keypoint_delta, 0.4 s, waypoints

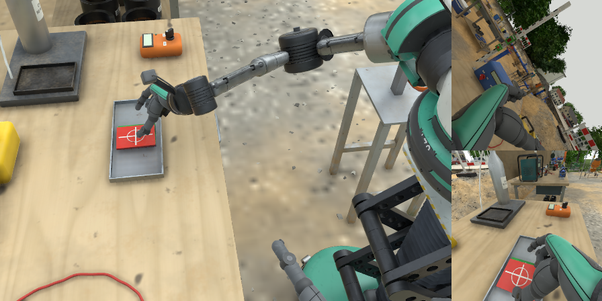R -199 735 764, -62 78 -10, -16 1 99, 51, tips 14 3 122, 15 93 124, 6 43 67, -10 41 59, -22 40 54. L 26 500 244, -72 -15 68, 69 -6 72, 96, tips 15 12 123, 21 -106 124, 4 -106 125, -13 -107 122, -28 -104 102. Camera 1661, 0 74 67, 100 0 0

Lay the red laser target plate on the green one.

R548436528503499479496500522t501486501i501513500m500500507r501498505l500499504 L500500500
